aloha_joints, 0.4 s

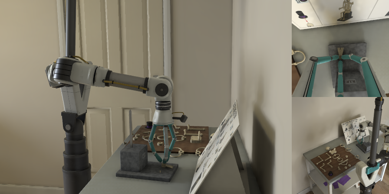R joints 110 57 -118 71 -77 79 -44, 616 -411 45, 0 0 -100, -57 -82 0, 11, tips 0 -13 199, 10 6 200, -11 6 199. Torso joints 290. Camera 897 -1583 485, -28 95 -16, 96 28 -3
[1.916, 0.989, -2.054, 1.239, -1.350, 1.371, -0.767, 0.07, 0.000, -0.013, 0.199, 0.010, 0.006, 0.200, -0.011, 0.006, 0.199, 0.290]

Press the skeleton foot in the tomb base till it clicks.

[1.907, 0.988, -2.054, 1.237, -1.351, 1.363, -0.767, 0.00, 0.000, -0.006, 0.199, 0.003, 0.001, 0.200, -0.005, 0.004, 0.199, 0.290]
